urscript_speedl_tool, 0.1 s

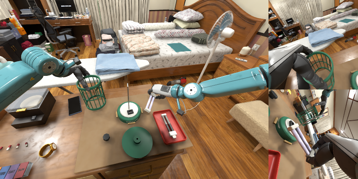R 108 434 437, -19 85 49, -87 -38 32, 16, tips 15 25 124, 15 67 125, 6 45 63. L -232 331 432, 37 92 13, 33 0 -94, 96, tips 15 17 121, 21 -108 123, 4 -106 126. Base. Head -17 42. Camera 537, 0 67 75, 100 0 0

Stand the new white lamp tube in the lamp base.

speedl(in_tool([0.079, -0.071, -0.108, -0.29, -0.17, 1.40]), a=5) # right
rq_move(253) # right
set_thumb([0.000, 0.000, 0.000]) # right
set_index([0.000, 0.000, 0.000]) # right
set_middle([0.000, 0.000, 0.000]) # right
speedl(in_tool([0.000, 0.000, 0.000, 0.00, 0.00, 0.00]), a=5) # left
rq_move(6) # left
set_thumb([0.000, 0.000, 0.000]) # left
set_index([0.000, 0.000, 0.000]) # left
set_middle([0.000, 0.000, 0.000]) # left
set_base([0.000, 0.000, 0.00])
set_head([0.00, 0.00])
